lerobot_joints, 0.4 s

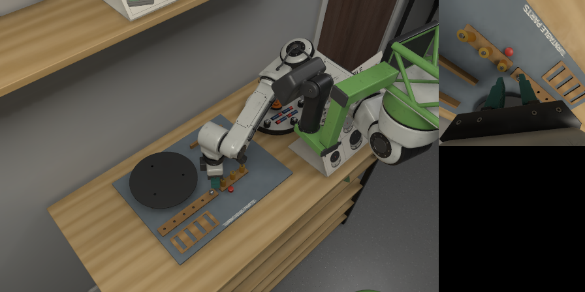R joints 5 90 -115 117 79 -68 52, 673 317 75, 0 0 -100, -89 47 0, 32. Torso joints 500. Base. Camera 53 664 1120, 55 -32 -77, -52 -85 -1
{"j1.pos": 5.3, "j2.pos": 90.5, "j3.pos": -114.5, "j4.pos": 117.3, "j5.pos": 78.6, "j6.pos": -68.4, "j7.pos": 51.9, "grip.pos": 34, "t1.pos": 499.8, "forward.pos": 0.0, "left.pos": 0.0, "turn_left.pos": 0.0}

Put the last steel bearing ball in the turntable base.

{"j1.pos": 1.7, "j2.pos": 89.0, "j3.pos": -115.5, "j4.pos": 114.8, "j5.pos": 77.5, "j6.pos": -67.6, "j7.pos": 53.6, "grip.pos": 34, "t1.pos": 497.3, "forward.pos": -0.1, "left.pos": -0.3, "turn_left.pos": 0.0}
